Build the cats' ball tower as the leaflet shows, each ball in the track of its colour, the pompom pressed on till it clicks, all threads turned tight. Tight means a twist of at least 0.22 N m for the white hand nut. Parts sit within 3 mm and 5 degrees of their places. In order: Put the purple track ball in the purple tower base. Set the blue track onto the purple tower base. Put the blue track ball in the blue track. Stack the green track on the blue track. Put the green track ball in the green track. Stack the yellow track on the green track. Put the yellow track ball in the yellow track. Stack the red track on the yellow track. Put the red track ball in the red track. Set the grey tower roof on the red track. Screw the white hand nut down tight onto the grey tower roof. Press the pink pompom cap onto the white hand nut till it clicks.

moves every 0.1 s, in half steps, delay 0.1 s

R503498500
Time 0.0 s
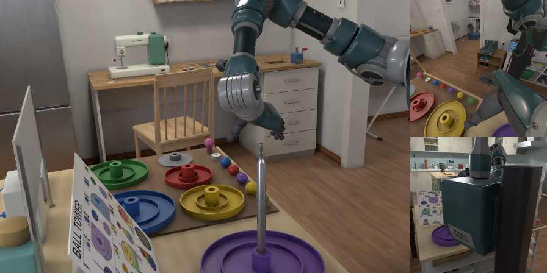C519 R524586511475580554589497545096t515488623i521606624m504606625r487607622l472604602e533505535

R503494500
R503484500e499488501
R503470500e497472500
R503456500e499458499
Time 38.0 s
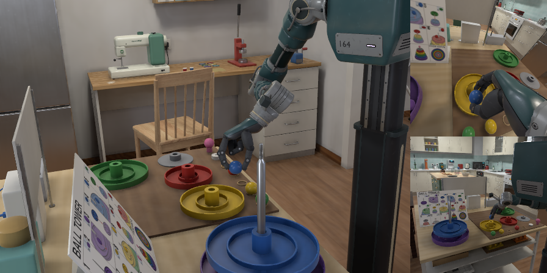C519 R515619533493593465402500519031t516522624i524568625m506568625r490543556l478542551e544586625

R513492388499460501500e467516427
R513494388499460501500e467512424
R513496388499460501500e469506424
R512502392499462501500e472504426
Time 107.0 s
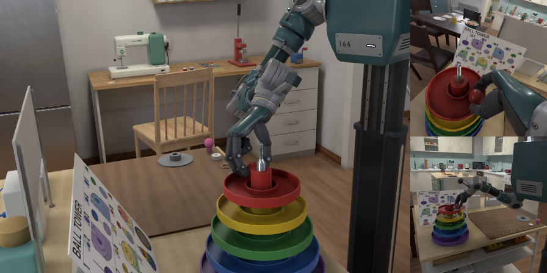C519 R520596475513593465406500467034t516521624i525570626m507570625r490542556l478542551e527584576

Rt499496500i499506500r500498503
Rt499498500i499504500m500504500r500499506l501498505
Rl500499503
Rr500500503l501499506
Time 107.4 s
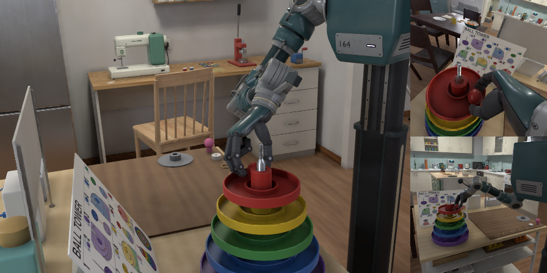C519 R521595475513593465406500467042t516518624i524576626m507575625r490540559l478541553e527584576

Rt498499500m499501500r500500502
Rr500500502l501499504
Rr500500502
R495492517500502500500t498492500i500505500m499508500r500500502
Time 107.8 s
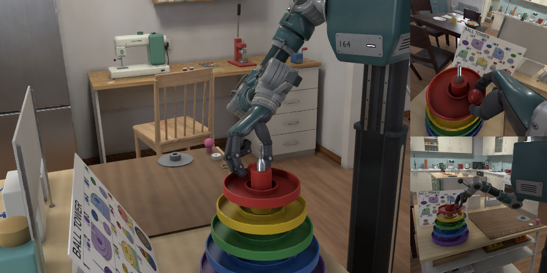C519 R521595475513593465406500467042t516518624i524576626m506575625r490540564l479539559e527584576

R484476548500506500500t498486500i500510500m499513500r500500502
R473472581500514500500t497483500i500509500m499514500e482496562
R460486610500524500500t497489500m498513500e486498584
R460500615499530499500t501500500m500501500e496500594
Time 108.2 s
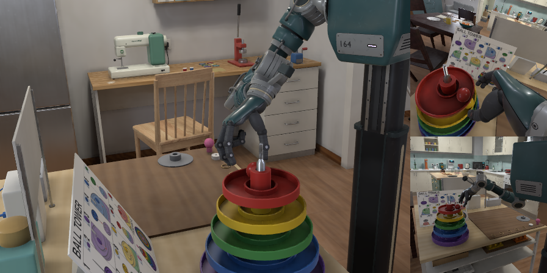C519 R515591489509592463403500475068t514504624i524585626m505589625r490540566l479539559e524583587

R463512612500532500500t501504500m501496500e505500596
R464516608500534500500t501505500e510496596
R464520608500534500500e513492598
R461522611500534500500e516484601
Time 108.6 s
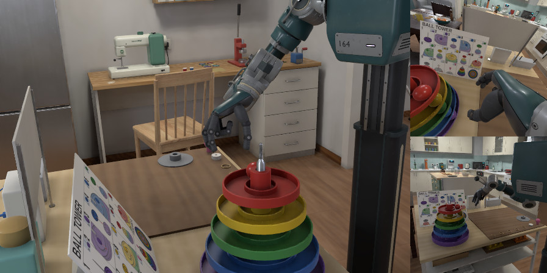C519 R508593509502592461400500495063t515507624i524585626m506586625r490540566l479539559e525583602

R461524611500534500500e518478603
R463524609500532500500e520470600
R464526608500532500500e523464597
R464526608500534500500e524458592
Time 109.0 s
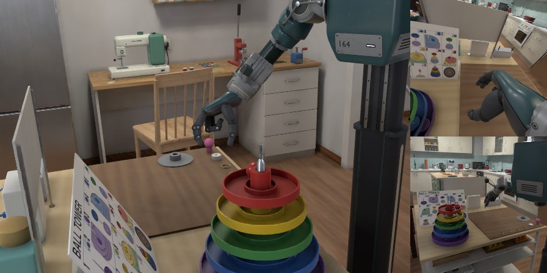C519 R499599535492592461402500521062t515508624i524585626m506586625r490540566l479539559e530577627

R464528608501534501500e525454588
R463528607500534500500e527450584
R464530608501534499500e528448577
R464532608501534499500e530448568
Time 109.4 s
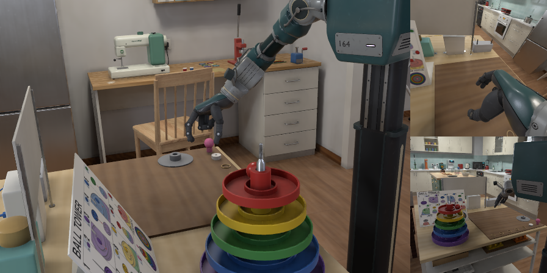C519 R491604557483592464410500544062t515508624i524585626m506586625r490540566l479539559e536568644

R464532608501534501500e534454561
R463532607501534501500e535460554
R463532607500534500500e539468543
R463534607500534500500e543476536
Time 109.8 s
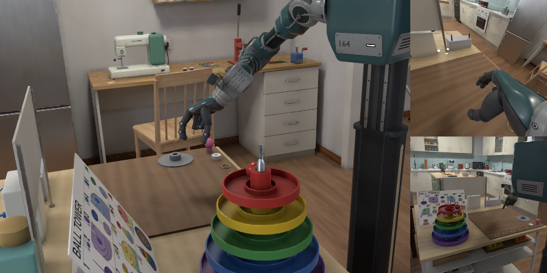C519 R482611580475592469423500563062t515508624i524585626m506586625r490540566l479539559e543559655

R464534605500534500500e542486528
R464536605501532501500e539494519
R463536604501532501500e535498515
R463538604500534500500e530504508
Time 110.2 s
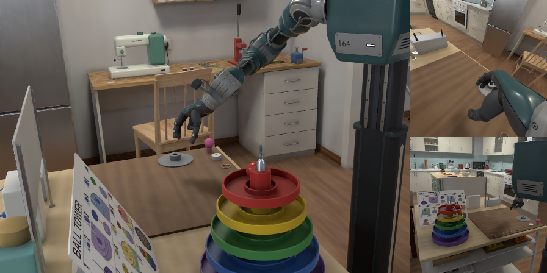C519 R475617599469592475437500578062t515508624i524585626m506586625r490540566l479539559e550557659

R464538602500534500500e523508502
R466542596500530500500e517510499
R469542588501526501500e510508498
R474542573501518501500
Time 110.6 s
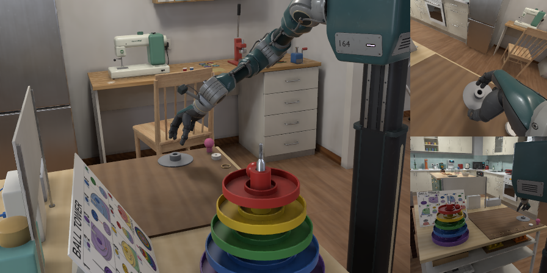C519 R467626622464592482457500590062t515508624i524585626m506586625r490540566l479539559e555559660

R479540553501512501500
R489530533
R496514513
hold
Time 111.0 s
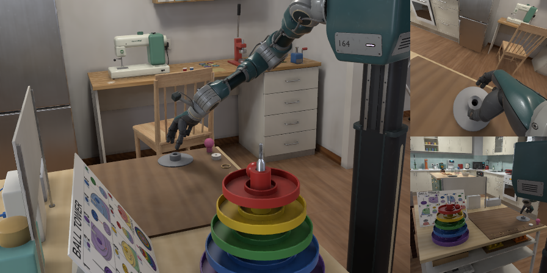C519 R464632631462591485462500593062t515508624i524585626m506586625r490540566l479539559e556561659

hold
hold
R506526497t500504500i500496500m500495500
R508552494499500499500e498524485
R508558494t500504500i500496500m500495500e498526482
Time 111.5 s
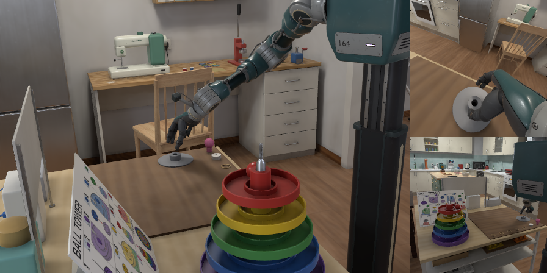C519 R464634631462591485462500593061t515509624i524585626m506585625r490540566l479539559e556562659

R503542497t500504500i500495500m500495500e495520485
R503524497t500504500i500495500m500495500e498512490
Rt500504500i500495500m500495500
Rt500504500i500494500m500495500
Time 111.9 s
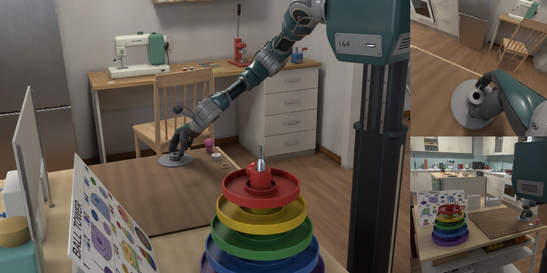C519 R465643630463591485462500593049t515514624i524578626m507578625r490540566l479539559e556566656

Rt500504500i500494500m500495500
Rt500504500i500494500m500495500
Rt500504500i500494500m500496500
Rt500504500i500499500m500499500
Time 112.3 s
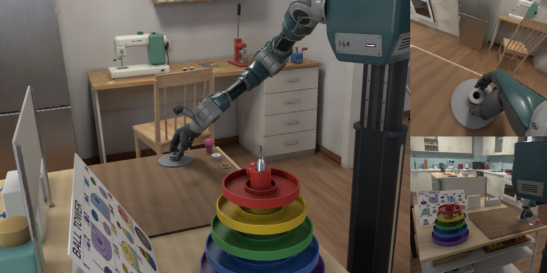C519 R465643630463592485462500593039t515518624i524572626m507573625r490540566l479539559e556566656

R501500499t500501500i500498499
Rt501511498i499493498m499495499r500500499l500500499
Rt502521495i499487497m499490497r500500497l500500497
Rt502528491i498484496m499486495
Rr500500497
Rt503528492i498484496m500486496r500500497l501501497
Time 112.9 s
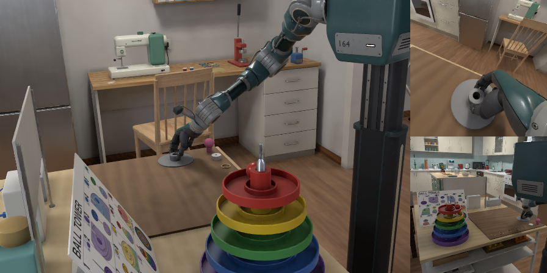C519 R465643630463592485462500593033t515522624i524569625m506570625r490540563l479539557e556566656

hold
Rt503525493i498486496m500488496r500500497
Rt503520495i498489497m499491497r500500497l500500498
R504484493l500500498
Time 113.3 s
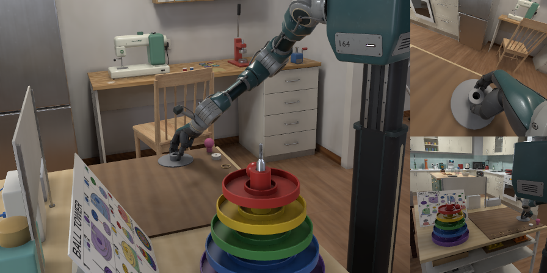C519 R465643630463592485462500593033t515521624i524569626m507570625r490540560l479540554e556566656

R509454481500498500500r500501497l500500498
R514428461500492500500m500491497l500501498e498470520
R523420439500484500500t502520495i499488497e494466522
R527424422500478500500t502523494i499487496m500490496r499501499e491470516
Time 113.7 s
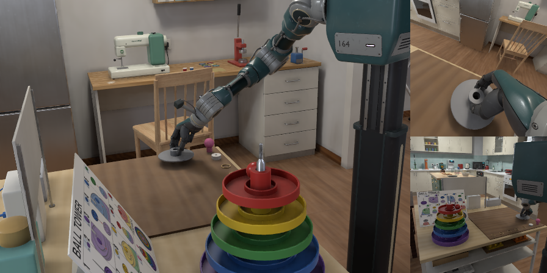C519 R467634625464592483459500591033t515521624i523569626m506570625r491541557l479540552e556561659

R530432414501474501500t502526493i498485496m500488496l500501499e488478511
R532438408501472501500t502528492i498484496m500487496r499502499e482482505
R535444405500472500500l500501500e477488501
R534446404499472501500m500487495e471492496
